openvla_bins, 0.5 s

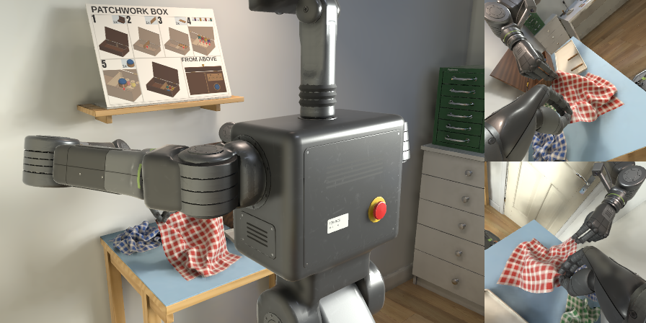R -106 128 1303, 0 97 24, -79 15 -60, 0, tips 16 45 122, 24 57 125, 6 49 122, -10 43 56, -22 41 51. L -229 158 1209, 3 96 27, -79 19 -59, 0, tips 16 -45 122, 23 -53 124, 6 -53 124, -10 -43 56, -22 -42 51. Base. Camera 604, -2 -97 -26

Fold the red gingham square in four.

128 88 118 129 132 128 1 128 128 128 128 128 128 128 128 128 128 128 128 128 128 128 121 89 116 127 131 130 0 128 128 128 128 128 128 128 128 128 128 128 128 128 128 128 128 128 128
